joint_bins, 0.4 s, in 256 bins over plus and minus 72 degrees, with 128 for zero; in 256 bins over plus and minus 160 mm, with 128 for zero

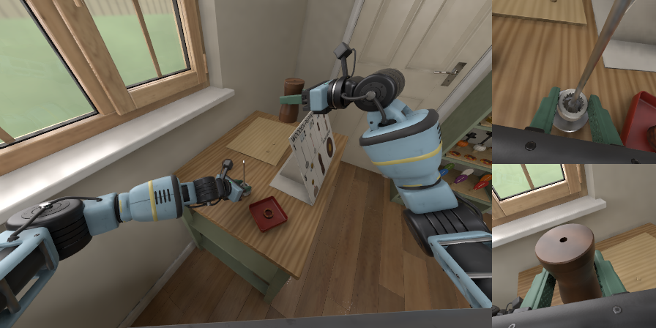R joints 79 30 -25 100 -119 64 -2, 655 -152 377, 71 62 -34, 66 -75 0, 46. L joints 89 25 -93 87 -146 30 42, 603 -14 44, 55 -57 -61, -72 -70 0, 37. Torso joints 433. Base. Camera 182 -4 567, 72 -3 -69, -4 -100 0

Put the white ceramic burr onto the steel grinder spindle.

128 128 128 128 128 128 128 84 126 127 128 126 127 126 127 127 128 128 128 128
